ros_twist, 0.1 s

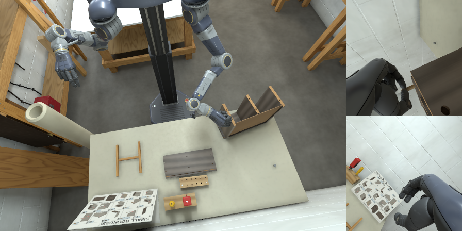R 297 -412 1334, 52 -1 -86, 82 27 50, 30, tips 15 24 124, 23 69 125, 6 69 126, -10 40 66, -21 39 59. L 510 339 1073, -19 91 -36, -98 -18 4, 0, tips 18 -36 106, 19 -54 108, 6 -43 68, -10 -41 60, -22 -40 55. Base. Camera 861 37 2031, -40 -2 -91, 14 99 -8

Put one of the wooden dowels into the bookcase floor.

right_twist: {linear: {x: 0.000, y: 0.000, z: 0.000}, angular: {x: 0.00, y: 0.00, z: 0.00}}
right_gripper: {position: 0.030}
right_thumb: {thumb_x: 0.000, thumb_y: 0.000, thumb_z: 0.000}
right_index: {index_x: 0.000, index_y: 0.000, index_z: 0.000}
right_middle: {middle_x: 0.000, middle_y: 0.000, middle_z: 0.000}
right_ring: {ring_x: 0.000, ring_y: 0.000, ring_z: 0.000}
right_little: {little_x: 0.000, little_y: 0.000, little_z: 0.000}
left_twist: {linear: {x: -0.012, y: 0.070, z: 0.011}, angular: {x: -0.13, y: -0.20, z: 0.27}}
left_gripper: {position: 0.000}
left_thumb: {thumb_x: 0.000, thumb_y: 0.000, thumb_z: 0.000}
left_index: {index_x: 0.000, index_y: 0.000, index_z: 0.000}
left_middle: {middle_x: 0.000, middle_y: 0.000, middle_z: 0.000}
left_ring: {ring_x: 0.000, ring_y: 0.000, ring_z: 0.000}
left_little: {little_x: 0.000, little_y: 0.000, little_z: 0.000}
cmd_vel: {linear: {x: 0.000, y: 0.000}, angular: {z: 0.00}}
